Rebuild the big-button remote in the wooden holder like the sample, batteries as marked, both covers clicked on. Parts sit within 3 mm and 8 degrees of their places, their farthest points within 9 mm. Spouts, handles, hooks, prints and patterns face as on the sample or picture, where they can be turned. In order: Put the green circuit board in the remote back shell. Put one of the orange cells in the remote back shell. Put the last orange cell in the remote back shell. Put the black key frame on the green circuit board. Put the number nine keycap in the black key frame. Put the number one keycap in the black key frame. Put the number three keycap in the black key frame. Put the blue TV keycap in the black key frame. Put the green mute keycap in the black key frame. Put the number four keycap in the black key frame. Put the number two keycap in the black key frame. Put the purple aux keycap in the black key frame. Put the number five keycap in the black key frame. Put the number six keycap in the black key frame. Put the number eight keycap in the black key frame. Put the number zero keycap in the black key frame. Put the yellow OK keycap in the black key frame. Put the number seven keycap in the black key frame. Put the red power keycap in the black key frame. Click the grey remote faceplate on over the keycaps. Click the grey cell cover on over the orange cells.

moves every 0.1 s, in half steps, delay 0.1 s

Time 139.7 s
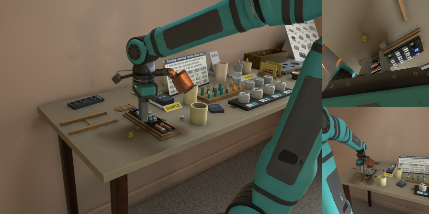C523 R487605463500600501477499597023

R467530464498530501500
R486522483498516501500
R496512493498506501500
hold
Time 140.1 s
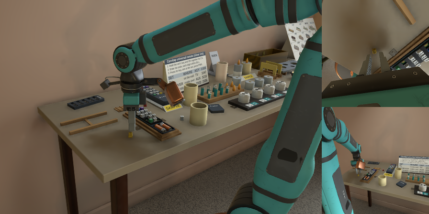C523 R481610457500600500496500600023

hold
hold
R495508496
R491518497500502500500
R491526497
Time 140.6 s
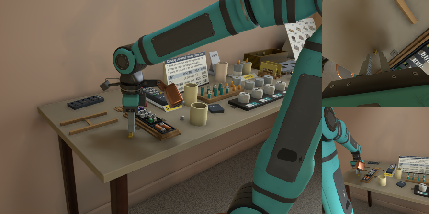C523 R481610457500600500496500600023

R494526499
R499518498
hold
hold
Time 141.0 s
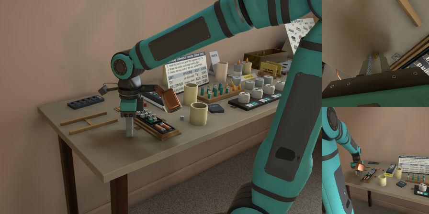C523 R480614457500600500497500600023

R502498499500500500485
hold
hold
hold
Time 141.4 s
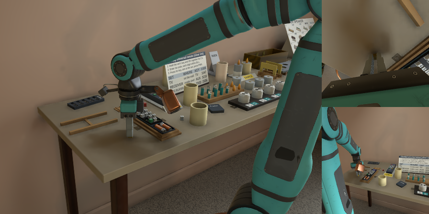C523 R480615457500600500497500600010

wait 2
R502484499
R504468500501496502500
R517446501501472502500
R533436503501444502500
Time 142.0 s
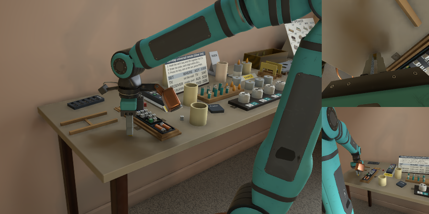C523 R480611457500600500494500600010

R551446505500414500500
R562462508500392500500
R570482509500380500500
R573492510502376499500
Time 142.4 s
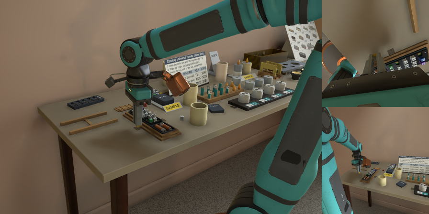C523 R487604458499600500452500588010

R573498510502374499500
R572498508502374499500
R569498510500372500500
R567498511501372502500
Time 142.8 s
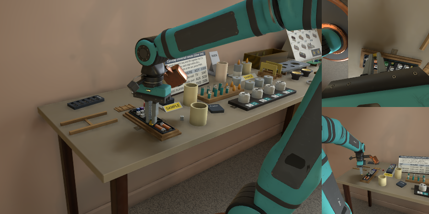C523 R500604460500600499404500528010

R556498516501372502500
R545498518503372501500
R528498525502372499500
R516498528502372499500
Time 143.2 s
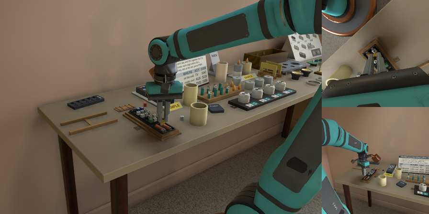C523 R507604462500600500406500467010

R503498534500372500500
R493498538500374500500
R487498539500374500500
R484498541500374500500
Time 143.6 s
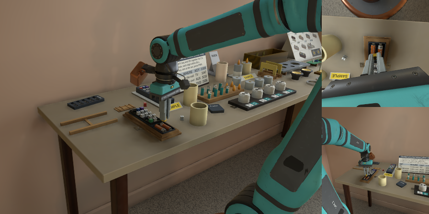C523 R507604469501600500457500410010

R484498541500374500500
R486500540500374500500
R484502539500378500500
R487506535498388501500
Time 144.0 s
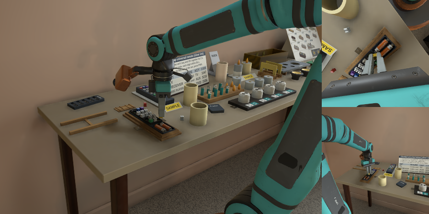C523 R505604474501600500516500401010

R489514526498414501500
R495520518500444500500
R498516508500472500500
R499510503500488500500
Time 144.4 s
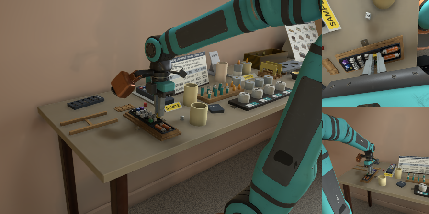C523 R503607479501600500560500420010

R500502500
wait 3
R502500499500498500500
R502502499
R502504499
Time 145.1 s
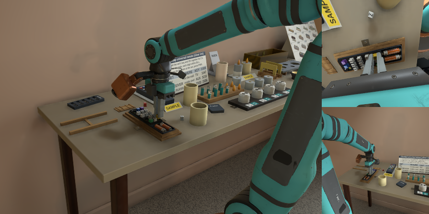C523 R503608479501600500562499421010

R502506499500498500500
R501508497
R501508497
R501506497
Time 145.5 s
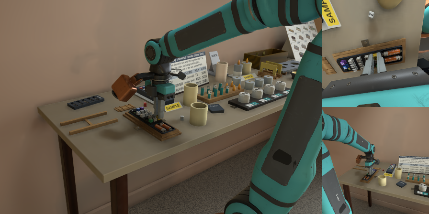C523 R503609479501600500562499422010

R502504499501500502505
hold
hold
hold
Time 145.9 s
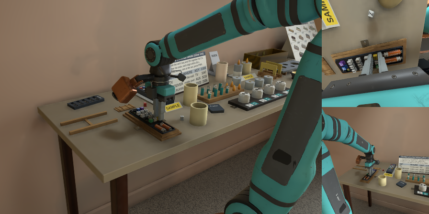C523 R503610479500600500562500422015

R500486500
R504476502499504498500
R523468514499518498500
R549470528500536500500
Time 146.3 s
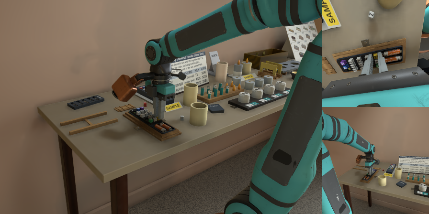C523 R503608479500600500562500421015

R576478544500554500500
R591490553502568499508
R592506555502568499500
R584518548502562499500
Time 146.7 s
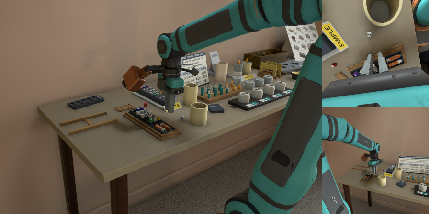C523 R515605486500600499537499407023

R561526535502544499500
R537528521502528499500
R518522510
hold
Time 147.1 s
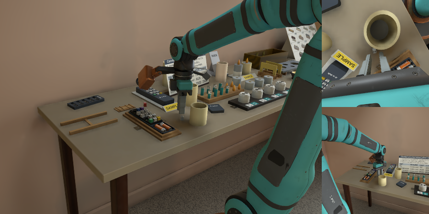C523 R524609492500600500512500401023

hold
hold
hold
R506508498500504500500
R509518499500506500500
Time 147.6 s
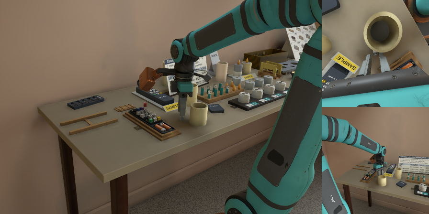C523 R524610492500600500512500401023

R509526499
R506526498500504500500
R503518498
hold
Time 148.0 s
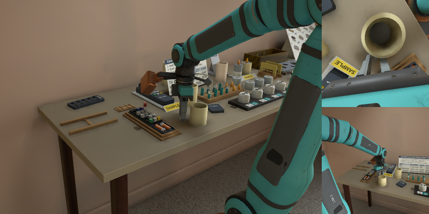C523 R526614492501600500509500400023

hold
R502498499500500500485
hold
hold
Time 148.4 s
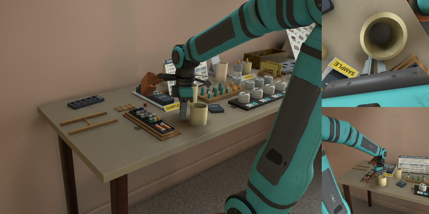C523 R526615492501600500509500400010

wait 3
R500484500
R499466498
R493434490500504500500
R481410474500512500500
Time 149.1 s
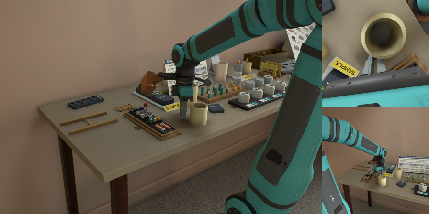C523 R526613492501600500509500400010

R457414444500528500500
R435436421500546500500
R422464417500574500500
R424484430500596500500
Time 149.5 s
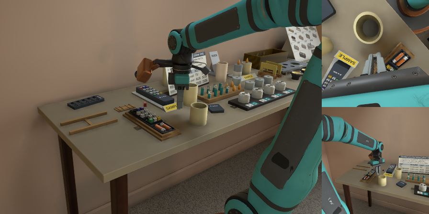C523 R519600484501600500493500400010

R434494457501614502500
R446498475501620502500
R454498492501624502500
R460498497501624502500
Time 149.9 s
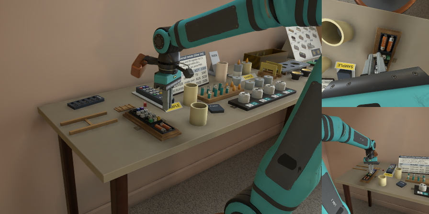C523 R508599477501600500437500422010

R461498502498624501500
R462500503498624501500
R462500503500624500500
R462498503500624500500
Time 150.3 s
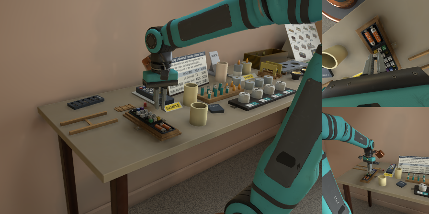C523 R502599477500600499402500480010

R462500503500624500500
R462504503500622500500
R465520501500616500500
R469534501500602500500
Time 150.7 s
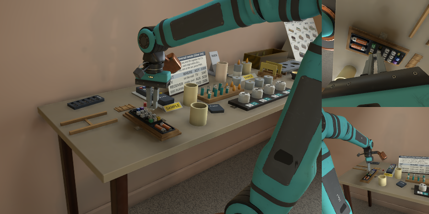C523 R496599478499600500411500546010

R478544500500574500500
R487544501499544498500
R494530499
R499514498500508500500
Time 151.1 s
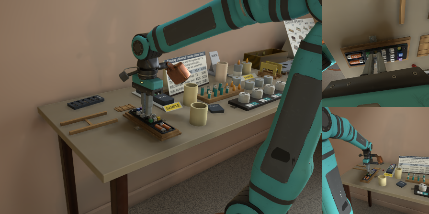C523 R492606478500600500436500577010

hold
R502498499
hold
hold
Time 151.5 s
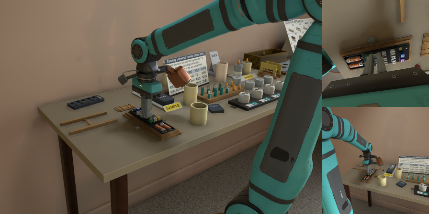C523 R492607478500600500438500578010

R502500499
hold
R501504497
R499506498
R499508498
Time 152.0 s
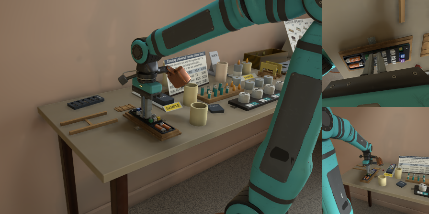C523 R492608478500600500438500578010

R500508500
R502508499
hold
R502502499500500500505
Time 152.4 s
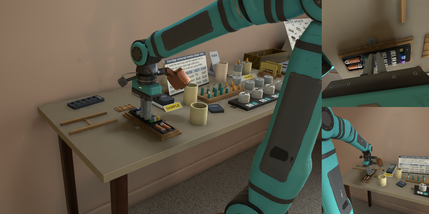C523 R492610478500600500438500578010

hold
hold
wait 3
R502486499
R499476503500498500500
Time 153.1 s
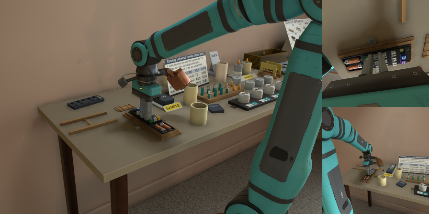C523 R492610478500600500438500578015

R489466524500482500500
R474466552500462500500
R459474584500442500500
R453484604500428500508
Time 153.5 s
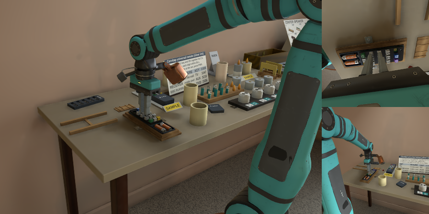C523 R490605483500600499429500571015

R461492616501420502500
R475496623501414502500
R499498627501414502500
R518502627503416501500
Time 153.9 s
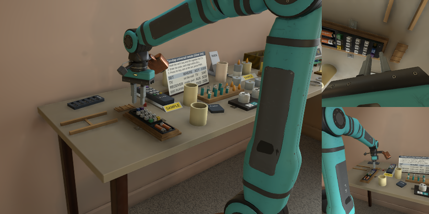C523 R483604501500600499406500534023

R532512615503424501500
R535522601503434501500
R528530570501452502500
R518530543500472500500
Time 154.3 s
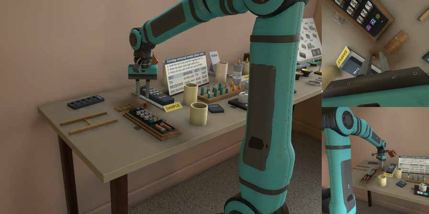C523 R488607521500600499401500490023

R509522518
R506510506502496499500
R503504501
hold
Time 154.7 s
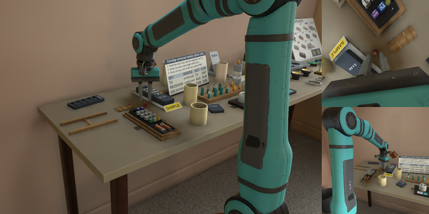C523 R489610523500600499401500484023

hold
hold
R500506493
R502514489500498500500
R502522489
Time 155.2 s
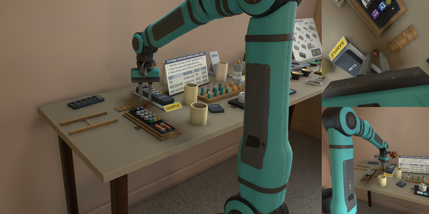C523 R489611523500600500401500484023

R502524492
R502518496
hold
R502502499
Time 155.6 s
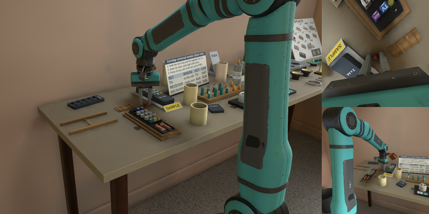C523 R489614522501600500401500483023

R502498499501500502485
hold
hold
hold
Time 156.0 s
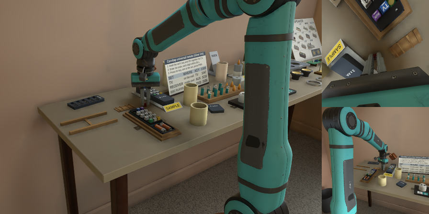C523 R489615522500600500401500483010

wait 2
R502486499
R501470497499500498500
R488444493499508498500
R468426487500520500500
R436430475500544500500
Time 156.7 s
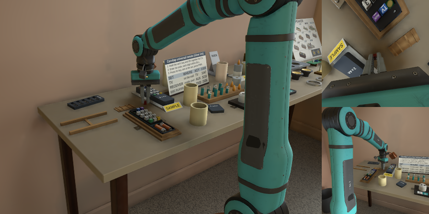C523 R489611522500600500401500484010

R410446463500564500500
R405470445500584500500
R420486428500594500500
R466494410501598502500
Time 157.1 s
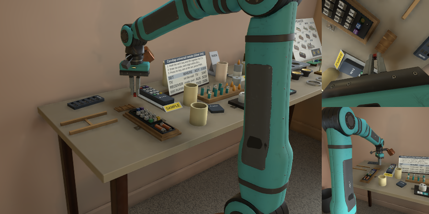C523 R477602517501600500401501513010

R510498398501596502500
R545508397501588502500
R556518406498576501500
R546528435498552501500
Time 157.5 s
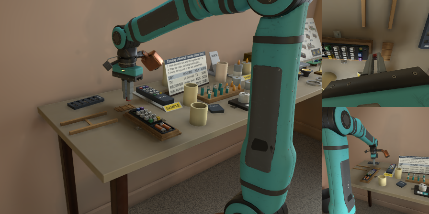C523 R474602502500600501421500562010

R528530463497530499500
R514522484
R507512493499504498500
R502504496
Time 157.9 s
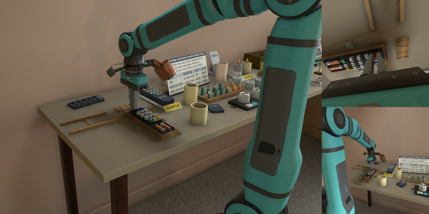C523 R480607494500600500438500578010

hold
hold
hold
hold
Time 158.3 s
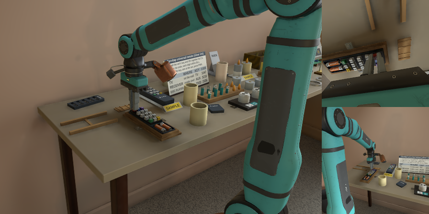C523 R480607493500600500438500578010

R502500499
R500502500
R500506500
R500506500
R502508499
R502506499
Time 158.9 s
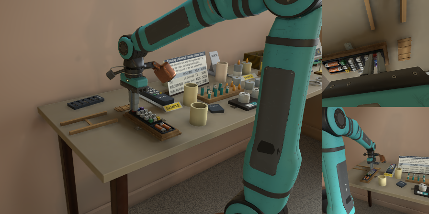C523 R480609494500600500438500578010

R502506499
R502502499500500500505
R502500499
hold
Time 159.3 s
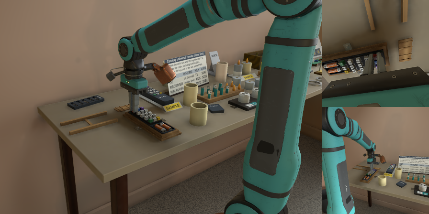C523 R480610494500600500438500578010

hold
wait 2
R502484499
R495470503
R465462520500498500500
